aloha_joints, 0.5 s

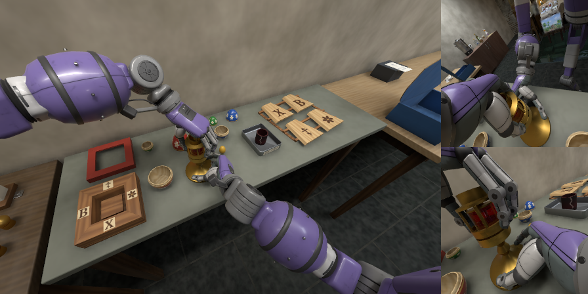R joints 31 23 -41 119 -16 -54 106, 486 -8 833, 43 68 -59, 85 -53 1, 49, tips 23 4 124, 18 91 125, 7 45 63, -10 43 56. L joints 115 27 -96 82 124 -67 -70, 485 4 930, 0 0 -100, 43 90 0, 50, tips 15 -15 124, 21 -79 126, 4 -81 125, -12 -73 121. Torso joints 415. Base. Head -10 49. Camera 167 -13 1293, 65 -11 -75, -17 -99 0
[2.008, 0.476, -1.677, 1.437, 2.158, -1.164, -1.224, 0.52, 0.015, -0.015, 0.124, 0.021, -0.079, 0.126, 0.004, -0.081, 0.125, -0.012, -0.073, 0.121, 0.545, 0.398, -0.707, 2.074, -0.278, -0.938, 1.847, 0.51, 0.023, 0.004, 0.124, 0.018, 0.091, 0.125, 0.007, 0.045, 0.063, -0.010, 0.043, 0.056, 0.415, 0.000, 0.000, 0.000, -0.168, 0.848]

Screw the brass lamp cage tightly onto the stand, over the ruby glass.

[2.003, 0.101, -1.705, 0.925, 2.154, -1.807, -2.151, 0.37, 0.017, -0.051, 0.114, 0.021, -0.057, 0.121, 0.005, -0.067, 0.121, -0.012, -0.070, 0.120, 0.545, 0.392, -0.714, 2.046, -0.276, -0.938, 1.846, 0.36, 0.015, 0.017, 0.124, 0.016, 0.076, 0.125, 0.007, 0.045, 0.063, -0.010, 0.043, 0.056, 0.415, 0.000, 0.000, 0.000, -0.169, 0.848]
